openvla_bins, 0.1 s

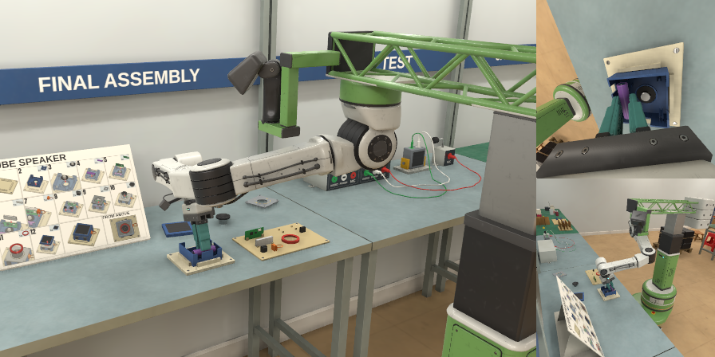R -180 188 1579, 17 99 3, -52 7 85, 16. Base. Camera 732, 3 -95 -31

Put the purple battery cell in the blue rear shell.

129 131 129 126 126 128 35 128 128 128
